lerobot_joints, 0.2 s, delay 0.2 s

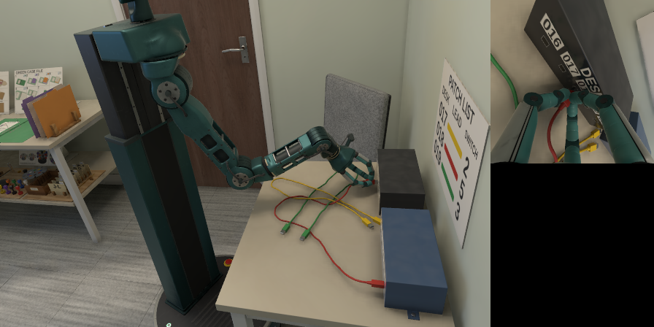R joints -38 20 96 26 -82 65, 514 359 48, 71 28 -65, 62 -68 39, 4, tips 0 -13 152, 3 2 148, -13 8 152. Torso joints 569. Base. Camera 868 -619 744, -58 64 -50, 79 60 -14
{"j1.pos": -38.0, "j2.pos": 19.6, "j3.pos": 95.9, "j4.pos": 25.5, "j5.pos": -81.6, "j6.pos": 64.7, "grip.pos": 3, "thumb_x.pos": 0.0, "thumb_y.pos": -13.0, "thumb_z.pos": 151.5, "index_x.pos": 2.7, "index_y.pos": 1.6, "index_z.pos": 147.9, "middle_x.pos": -13.0, "middle_y.pos": 7.5, "middle_z.pos": 151.9, "t1.pos": 568.7, "forward.pos": 0.0, "left.pos": 0.0, "turn_left.pos": 0.0}

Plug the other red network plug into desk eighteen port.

{"j1.pos": -37.7, "j2.pos": 20.8, "j3.pos": 94.1, "j4.pos": 25.7, "j5.pos": -81.0, "j6.pos": 64.2, "grip.pos": 0, "thumb_x.pos": -1.0, "thumb_y.pos": 6.9, "thumb_z.pos": 139.6, "index_x.pos": -4.5, "index_y.pos": -2.4, "index_z.pos": 141.8, "middle_x.pos": 9.4, "middle_y.pos": -12.0, "middle_z.pos": 133.5, "t1.pos": 568.7, "forward.pos": 0.0, "left.pos": 0.0, "turn_left.pos": 0.0}
